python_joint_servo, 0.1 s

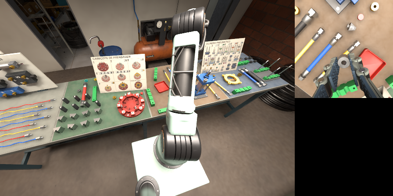R joints 17 47 -25 68 20 70 -103, 556 -310 200, -1 1 -100, -87 48 1, 23. Torso joints 436. Base. Camera -10 116 702, 56 -15 -82, -26 -97 0
arm.servo_j([0.295, 0.819, -0.436, 1.185, 0.341, 1.219, -1.793])
arm.gripper.move(0.023)
torso.move(0.436)
base.move(0.000, 0.000, 0.000)

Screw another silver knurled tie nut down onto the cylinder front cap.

arm.servo_j([0.415, 0.836, -0.389, 1.083, 0.305, 1.280, -2.035])
arm.gripper.move(0.013)
